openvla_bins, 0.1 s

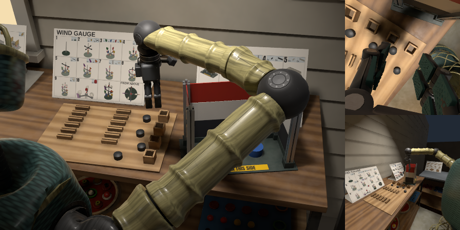R -64 -56 1382, 4 80 60, 5 60 -80, 50. Base. Camera 1040, -3 -79 -61

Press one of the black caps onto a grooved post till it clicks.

116 141 135 128 128 128 114 128 128 128
